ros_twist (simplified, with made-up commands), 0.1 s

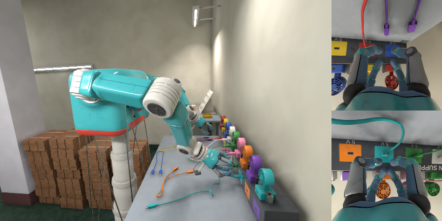R 571 -129 72, 83 15 -54, 23 78 58, 18, tips 0 -21 120, 18 0 121, 0 10 117, -8 0 116. L 500 367 73, 68 19 -71, -67 55 -50, 29, tips 0 22 123, 21 0 123, 0 -21 123, -21 0 123. Base. Camera 466 -827 465, -22 96 -19, 97 22 -5

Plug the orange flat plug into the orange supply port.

right_twist: {linear: {x: -0.212, y: 0.044, z: 0.031}, angular: {x: -0.03, y: 0.29, z: 0.38}}
right_gripper: {position: 0.038}
right_thumb: {thumb_x: 0.000, thumb_y: 0.000, thumb_z: 0.000}
right_index: {index_x: 0.000, index_y: 0.000, index_z: 0.000}
right_middle: {middle_x: 0.000, middle_y: 0.026, middle_z: 0.008}
right_ring: {ring_x: -0.026, ring_y: 0.000, ring_z: 0.011}
left_twist: {linear: {x: 0.000, y: 0.000, z: 0.000}, angular: {x: 0.00, y: 0.00, z: 0.00}}
left_gripper: {position: 0.029}
left_thumb: {thumb_x: 0.000, thumb_y: 0.000, thumb_z: 0.000}
left_index: {index_x: 0.000, index_y: 0.000, index_z: 0.000}
left_middle: {middle_x: 0.000, middle_y: 0.000, middle_z: 0.000}
left_ring: {ring_x: 0.000, ring_y: 0.000, ring_z: 0.000}
cmd_vel: {linear: {x: 0.000, y: 0.000}, angular: {z: 0.00}}
